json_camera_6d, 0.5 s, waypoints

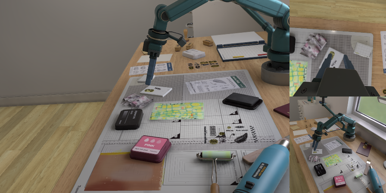R 17 -62 1037, -17 87 46, 17 -43 89, 39. Camera 412, -12 -91 -40
{"arm": {"position": [0.017, -0.062, 1.037], "rotation": [-0.970, -0.232, 0.073, 0.170, -0.431, 0.886], "gripper": 0.039}}

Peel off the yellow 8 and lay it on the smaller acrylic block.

{"arm": {"position": [0.156, -0.149, 1.179], "rotation": [-0.964, 0.130, -0.233, -0.265, -0.380, 0.886], "gripper": 0.039}}
